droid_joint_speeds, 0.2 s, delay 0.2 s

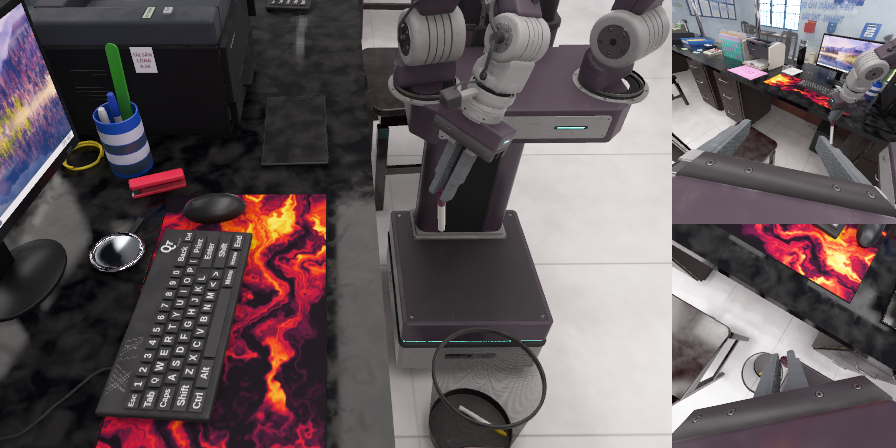R joints -13 10 122 -23 49 74, 369 -193 841, 9 -28 -96, -73 -67 12, 13. L joints 38 8 110 62 83 55, 424 177 1026, 45 -77 -46, -89 -45 -11, 110. Torso joints 489. Camera 1072 -372 1458, -71 0 -70, 1 100 0

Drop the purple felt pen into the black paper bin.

[-0.45, 0.66, -0.08, -0.43, -0.48, 0.53, 0.92, 0.00, 0.00, 0.00, 0.00, 0.00, 0.00, 0.00, 0.000]
